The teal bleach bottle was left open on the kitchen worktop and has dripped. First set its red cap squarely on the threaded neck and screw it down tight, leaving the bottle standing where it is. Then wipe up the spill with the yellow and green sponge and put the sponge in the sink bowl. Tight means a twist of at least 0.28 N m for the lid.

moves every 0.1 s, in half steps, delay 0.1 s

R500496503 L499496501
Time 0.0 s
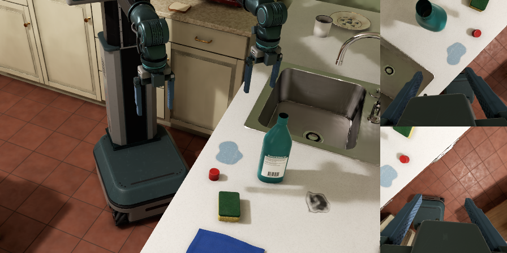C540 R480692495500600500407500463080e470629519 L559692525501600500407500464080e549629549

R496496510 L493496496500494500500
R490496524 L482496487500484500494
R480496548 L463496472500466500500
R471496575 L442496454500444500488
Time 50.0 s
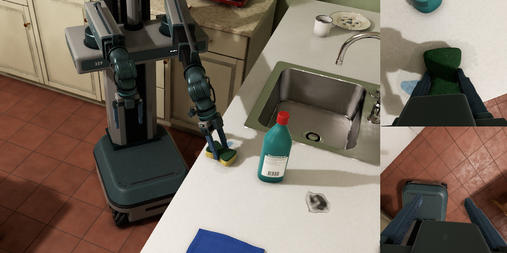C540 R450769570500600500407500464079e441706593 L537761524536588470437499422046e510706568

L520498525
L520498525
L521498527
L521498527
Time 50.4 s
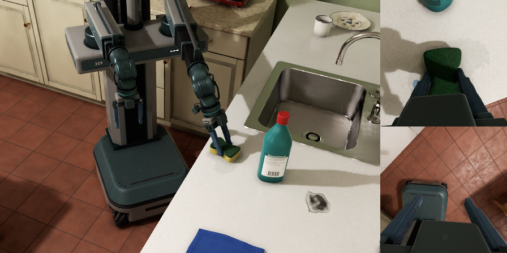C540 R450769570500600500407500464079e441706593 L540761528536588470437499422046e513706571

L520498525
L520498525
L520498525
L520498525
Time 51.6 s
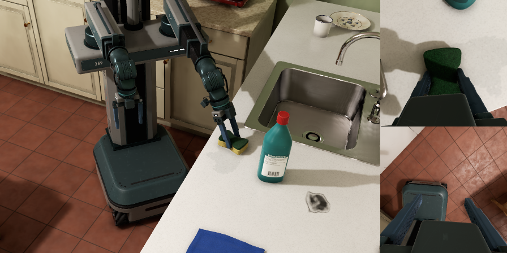C540 R450769570500600500407500464079e441706593 L548761538536588470437499422046e520706581

L510498513
L509498511
hold
hold
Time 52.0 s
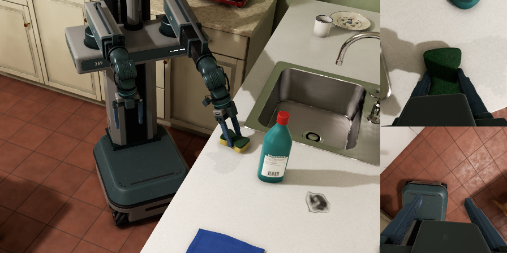C540 R450769570500600500407500464079e441706593 L550761539536588470437499422046e521706583

hold
L507500510
L511500514503500500500
L511498514
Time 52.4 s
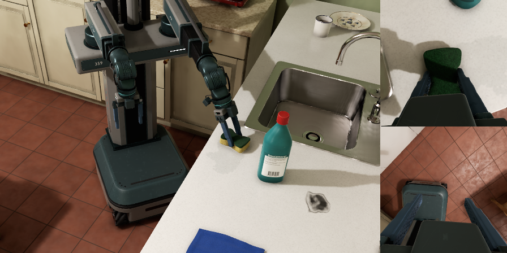C540 R450769570500600500407500464079e441706593 L550761540536588470437499422046e521706583

L510498513
L510498513
L509498511
L509498511
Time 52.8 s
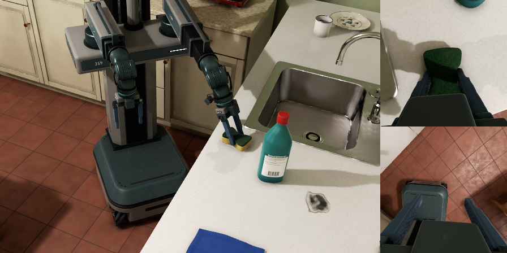C540 R450769570500600500407500464079e441706593 L552761542536588470437500422046e523706585

L510498513
L510498513
L509498511
L507498507
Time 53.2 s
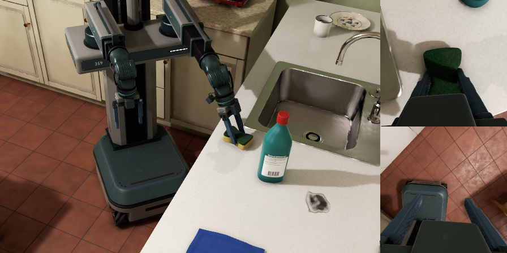C540 R450769570500600500407500464079e441706593 L553761544536588471437500422046e524706587

hold
hold
L503498506
hold
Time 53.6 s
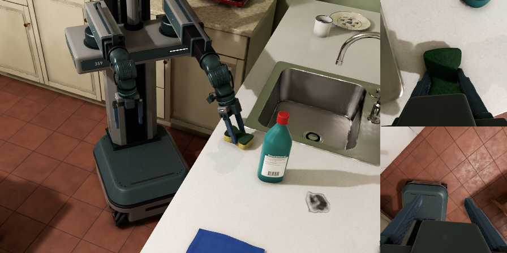C540 R450769570500600500407500464079e441706593 L554761544536588471437500422046e524706587

hold
R501488501e500490500 L503488503e500490497
R501472501e500474500 L503472503e500474497
R500456503e499462501 L500456503e497462500
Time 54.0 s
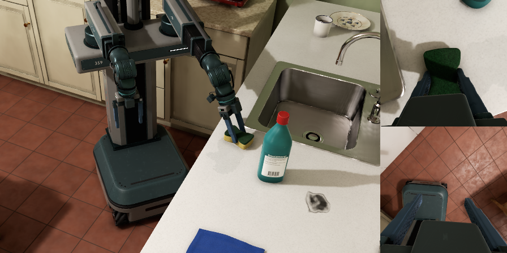C540 R450766570500600500407500464079e441703593 L554759544536589471437500422045e524703587

R499448501e499456501 L500446503e496456501
R499448501e499456501 L499446501e497456503
R499456501e499458501 L499456501e501458499
R500472503e499474501 L499472501e501474499
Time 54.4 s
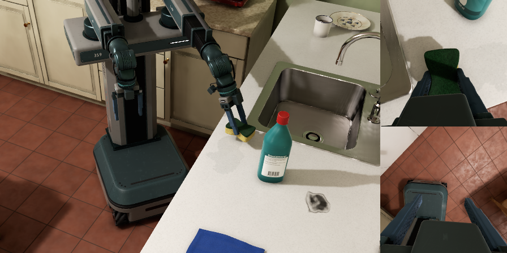C540 R450756570500600500407500464079e441694593 L554749544536588471437500422045e524694587

hold
L500498503
R499500501
R499498501
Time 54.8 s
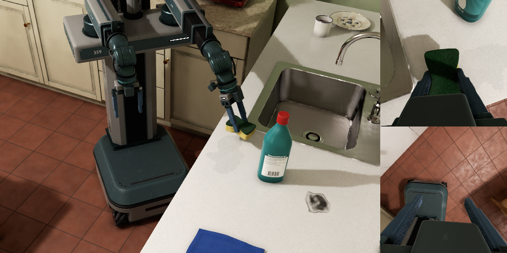C540 R450755570500600500407500464079e441692593 L554748544536589471437500422045e524692587

hold
L504498504500502500500
L513498510500508500500
L528498523501518501500
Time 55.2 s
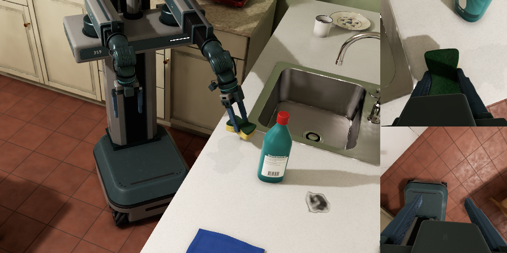C540 R450755570500600500407500464079e441692593 L555748545535589470435501424045e526692588

L548500537501528501500
L564500544501536504500
L571502551503542503500
L574502553503544503500
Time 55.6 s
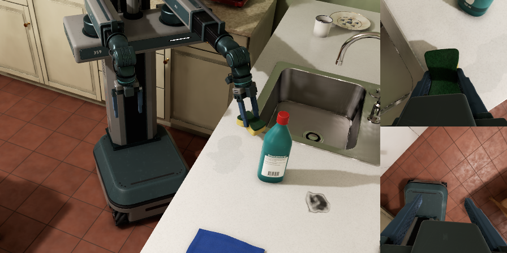C540 R450755570500600500407500464079e441692593 L566749553526590465420500440045e536692596

L575502555504546501500
L578502555504546501500
L578502555504546501500
L578502558506548500500
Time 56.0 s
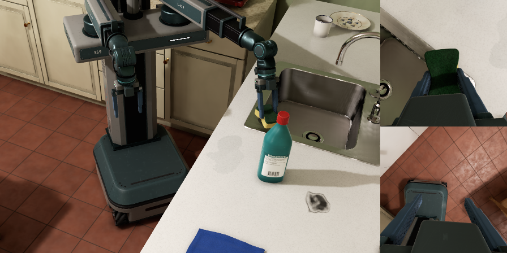C540 R450755570500600500407500464079e441692593 L586750566510592461403500475045e563692610

L581502560507548499500
L579502559506548500500
L574502556506546500500
L561500546504538499500
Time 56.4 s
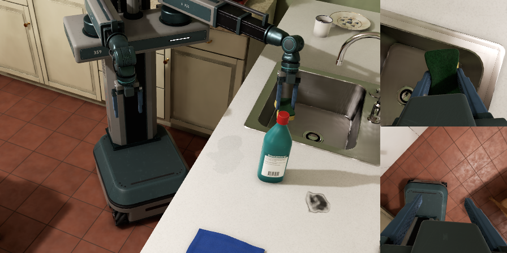C540 R450755570500600500407500464079e441692593 L603751579496593464401500511045e586692618

L541500532504524499500
L521498518501514499500
hold
L500498503501500499500
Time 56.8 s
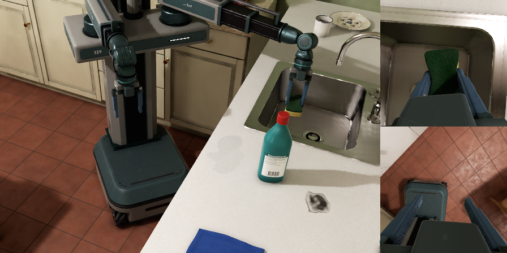C540 R450755570500600500407500464079e441692593 L609751584492594466403500523045e594692620

L499498501
hold
hold
hold
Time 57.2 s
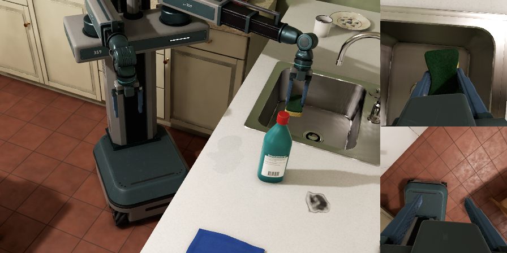C540 R450755570500600500407500464079e441692593 L610752584492594467403500523045e594692620

R499504501 L497502500
R499514501e499516501 L499512501e501516501
R499524501e499528501 L499524501e501528501
R499534501e499536501 L499534501e501536501
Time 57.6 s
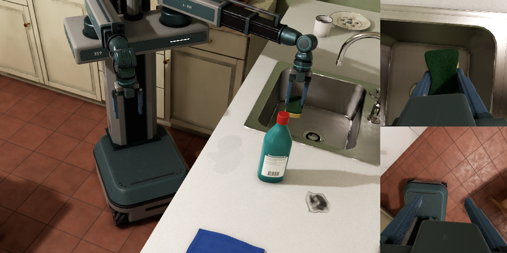C540 R450758570500600500407500464079e441696593 L609755584492594467403500523045e594696620

R499544501e499540501 L499542501e500540497
R499552501e499544501 L499550501e500544494
R499556501e499544501 L499552501e500544494
R499556501e499542501 L499552501e501542496
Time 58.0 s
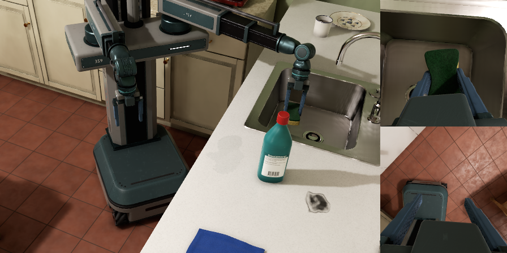C540 R450768570500600500407500464079e441706593 L609765584493594468403500523045e594706619

R499554501e499542501 L499550501e501542499
R499552501e499542501 L499548501496500501500e500542500
R499556501e499542501 L499550501e500542500
R499554501e499542501 L499550501e500542500
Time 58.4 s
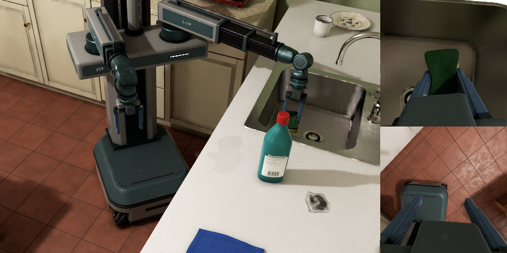C540 R450777570500600500407500464079e441713593 L609774584492594468403500523045e594713619

R499554501e499542501 L499550501e500542500
R499556501e499542501 L499552501e499542499
R499554501e499542501 L499550501e500542500
R499554501e499542501 L499550501e500542500
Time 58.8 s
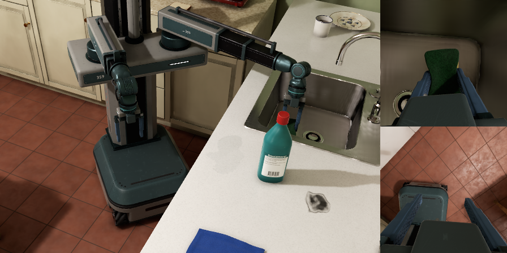C540 R450788570500600500407500464079e441725593 L609785584492594468403500523045e594725619

R499554501e500544500 L499550501e500544500
R499554501e500542500 L499550501e500542500
R499554501e500542500 L499550501e500542500
R499554501e500544500 L499550501e500544500
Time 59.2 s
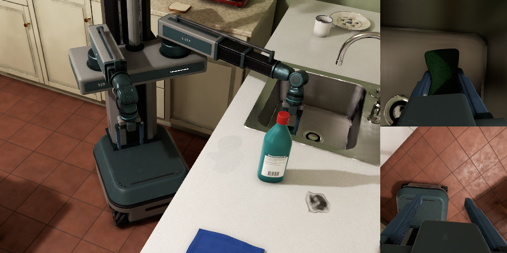C540 R450798570500600500407500464079e441735593 L609795584492594468403500523045e594735619

R499548501e500542500 L499544501e500542503
R499536501e500540500 L499534501e501540507
R499522501e500524500 L499520501e501524504
R499506501
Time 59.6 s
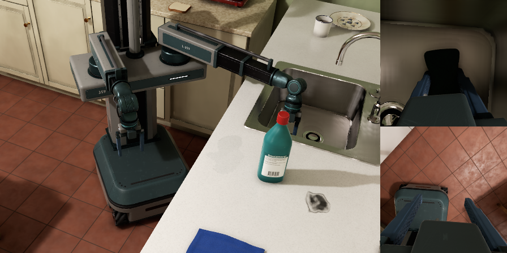C540 R450806570500600500407500464079e441743593 L609802584492594467403500523045e594743620

hold
hold
hold
hold
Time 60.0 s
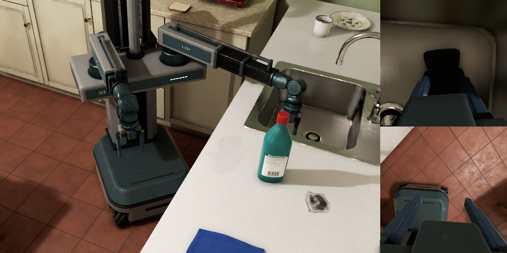C540 R450806570500600500407500464079e441744593 L609803584492594467403500523045e594744620

R500500500
L499500501
R499504501 L499502501
R499504501 L499504501
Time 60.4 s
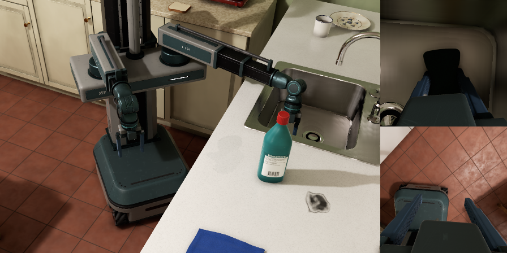C540 R450807570500600500407500464079e441744593 L609803584492594467403500523045e594744620

R499496501 L499496501
R500494500
hold
hold
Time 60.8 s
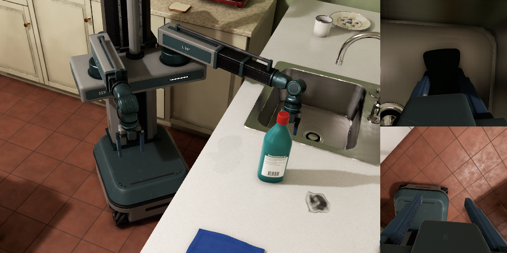C540 R450807570500600500407500464079e441744593 L609803584492594467403500523045e594744620

hold
L500498500500500500531
hold
hold
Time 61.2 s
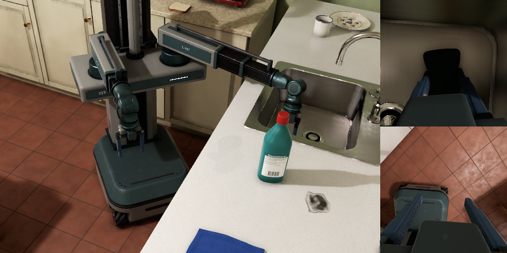C540 R450807570500600500407500464079e441744593 L609803584492594467403500523051e594744620

hold
hold
hold
hold
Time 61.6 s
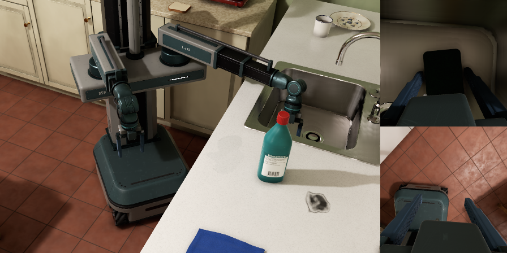C540 R450807570500600500407500464079e441744593 L609803584492594467403500523076e594744620

hold
R499496501 L499494501
R499488501e500490500 L499488501e499490501
R499478501e500480500 L499476501e499480501
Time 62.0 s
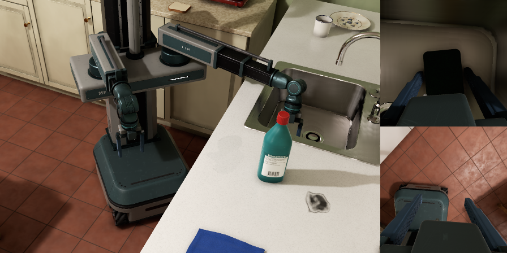C540 R450806570500600500407500464079e441743593 L609802584492594467403500523076e594743620

R499466501e500468500 L499464501e499468501
R499454501e500460500 L499454501e500460503
R499444501e500456500 L499444501e500456506
R499440501e500456500 L499438501e500456508
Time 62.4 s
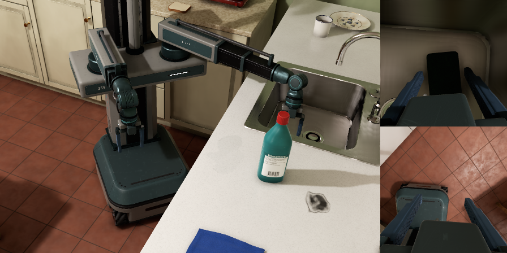C540 R450799570500600500407500464079e441737593 L609795584492594466403500523076e594737620

R499442501e500456500 L499442501e500456506
R499442501e500458500 L499444501e500458503
R499444501e500458500 L499446501e500458500
R499440501e500458500 L499442501e500458503
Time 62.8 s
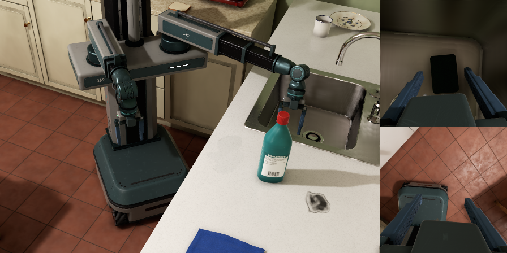C540 R450789570500600500407500464079e441727593 L609785584492593465403500523076e594727621

R499442501e500458500 L499444501e500458503
R499440501e500458500 L499442501e500458503
R499442501e500458500 L499444501e500458500
R499442501e500458500 L499446501e500458500
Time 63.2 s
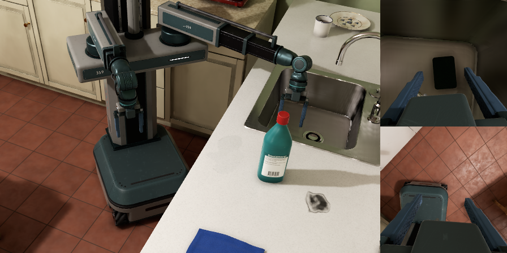C540 R450779570500600500407500464079e441717593 L609775584491593465403500523076e594717621

R500442500e500456500 L499444501e500456500
R500442500e500458500 L499444501e499458501
R499442501e500458500 L499444501e500458503
R499446501e500458500 L499448501e499458499
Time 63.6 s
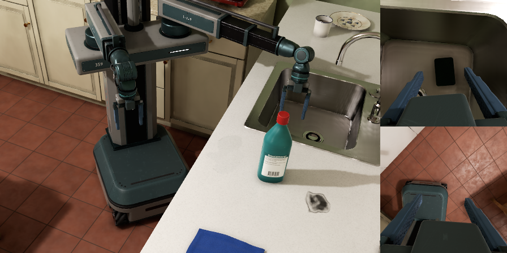C540 R450769570500600500407500464079e441707593 L609765584492593465403500523076e594707621

R499454501e500456500 L499456501e499456493
R499470501e500472500 L499470501e499472496
R499488501e500490500 Le499490499
R499498501
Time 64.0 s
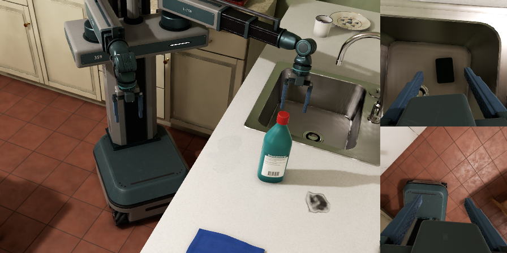C540 R450761570500600500407500464079e441698593 L609757584492594467403500523076e594698620

hold
hold
hold
hold
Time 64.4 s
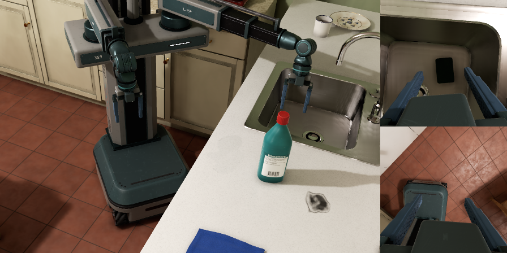C540 R450761570500600500407500464079e441699593 L609758584492594467403500523076e594699620

hold
L499496501
hold
hold
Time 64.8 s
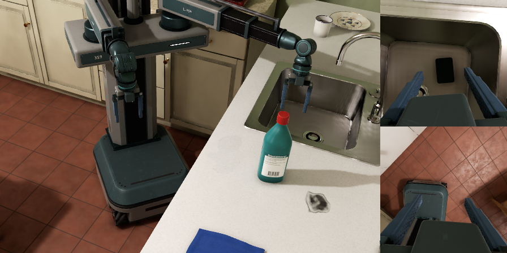C540 R450761570500600500407500464079e441699593 L609758584492594467403500523076e594699620

hold
hold
hold
hold
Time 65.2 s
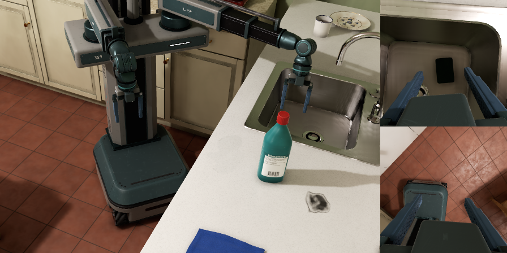C540 R450761570500600500407500464079e441699593 L609758584492594467403500523076e594699620

hold
hold
hold
hold
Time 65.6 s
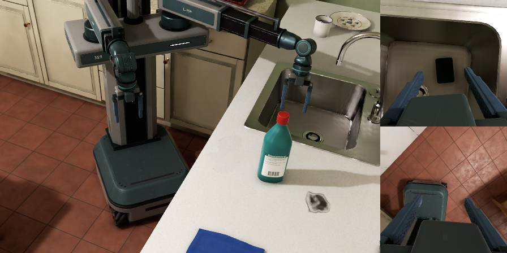C540 R450761570500600500407500464079e441699593 L609758584492594467403500523076e594699620

done
